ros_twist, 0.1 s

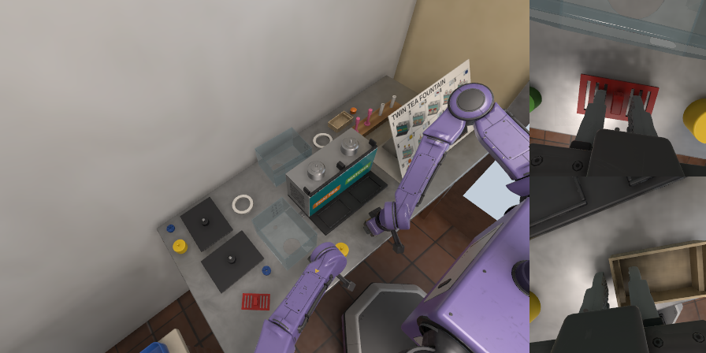R 356 -70 24, 25 -7 -97, -25 -97 0, 27. L 379 175 21, 16 0 -99, -4 -100 0, 29. Base. Camera 219 380 1004, 48 -27 -83, -65 -75 -13

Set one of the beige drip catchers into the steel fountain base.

right_twist: {linear: {x: 0.000, y: 0.000, z: 0.000}, angular: {x: 0.00, y: 0.00, z: 0.00}}
right_gripper: {position: 0.007}
left_twist: {linear: {x: 0.001, y: 0.000, z: -0.011}, angular: {x: 0.00, y: 0.00, z: 0.00}}
left_gripper: {position: 0.009}
cmd_vel: {linear: {x: 0.000, y: 0.000}, angular: {z: 0.00}}
